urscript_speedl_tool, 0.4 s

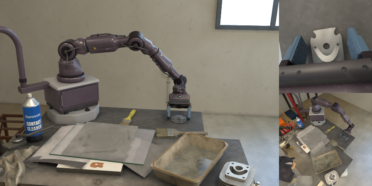R 181 593 1334, -8 72 -69, -99 0 12, 80. Camera 616, 0 34 94, 100 0 0

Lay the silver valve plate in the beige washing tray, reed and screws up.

speedl(in_tool([0.004, 0.000, -0.003, 0.00, 0.01, 0.00]), a=5)
rq_move(104)
